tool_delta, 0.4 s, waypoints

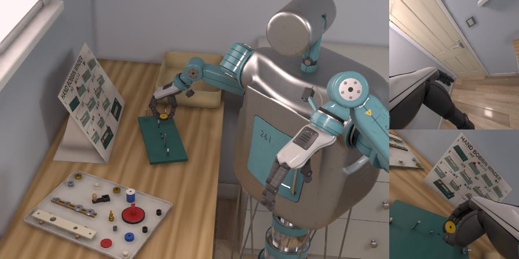R -62 1076 1718, 0 100 0, -98 0 18, 29, tips 15 23 124, 24 67 125, 7 68 125. L 215 684 839, 0 100 0, 76 0 65, 96, tips 15 12 123, 21 -106 124, 4 -106 125. Base. Camera 1188, 3 55 83, 100 -5 0

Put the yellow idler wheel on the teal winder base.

R503500520500500500485t501513497i499493498m500496499
